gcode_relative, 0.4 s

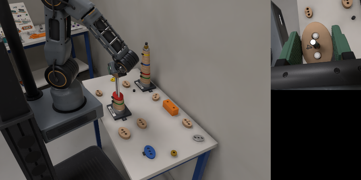R 301 -46 266, 18 79 -58, 98 -22 1, 52. Base. Camera -155 -781 723, 51 65 -56, 79 -62 0

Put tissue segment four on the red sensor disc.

G91 G1 X-0.8 Y-2.5 Z-49.0 A8.7 B-1.6 C0.1 S50.6
